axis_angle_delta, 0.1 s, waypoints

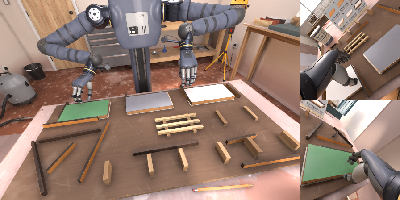R 407 -333 60, 27 -18 -95, 78 -54 32, 39, tips 15 20 124, 24 74 125, 6 74 125, -10 40 66, -21 39 59. L 445 176 127, 0 -1 -100, -99 14 0, 70, tips 15 -5 124, 21 -89 125, 4 -90 125, -12 -90 121, -27 -90 109. Base. Camera 1009 -45 482, -78 7 -63, 14 99 -6

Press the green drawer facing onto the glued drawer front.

right position: 0.1 0.0 -1.1; rotation: -0.98 -0.18 0.07 0.4; gripper: 3.8; thumb: 0.0 0.1 0.0; index: 0.1 -0.1 0.0; middle: 0.1 0.0 0.0; ring: 0.0 0.0 0.0; little: 0.0 0.0 0.0
left position: 0.0 0.0 0.0; rotation: -0.05 -0.05 1.00 0.5; gripper: 7.0; thumb: 0.0 -0.1 0.0; index: 0.0 0.0 0.0; middle: 0.0 0.0 0.0; ring: 0.0 0.0 0.0; little: -0.1 -0.1 0.0
base: 0.0 0.0 0.0
